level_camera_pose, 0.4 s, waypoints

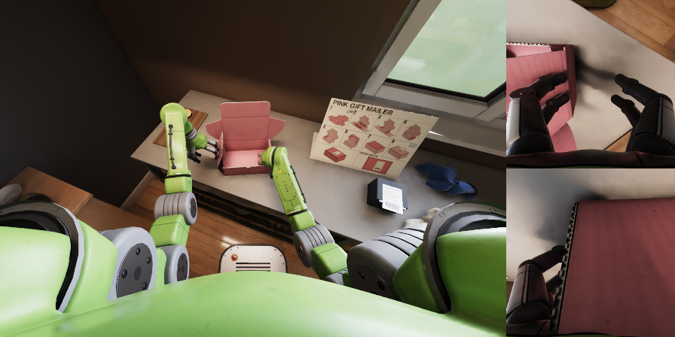R 79 730 480, -3 84 54, -100 0 -6, 5, tips 19 -16 129, 18 5 126, -18 5 129, -18 -16 128. L -210 645 436, 21 98 1, -98 21 -8, 68, tips 18 42 144, 18 -42 144, -18 -42 144, -18 42 144. Base. Head 0 60. Camera 748, 0 87 50, 100 0 0
R520682370497584554400500494005t500500500i500500500m500500500r500500500 L448661359521598501402521492068t500500500i500500500m500500500r500500500 B500500500 E500500

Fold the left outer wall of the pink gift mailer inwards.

R520686370497585553400500494000t500515492i500484489m500478484r500521488 L461666363522597508403523494068r500501501
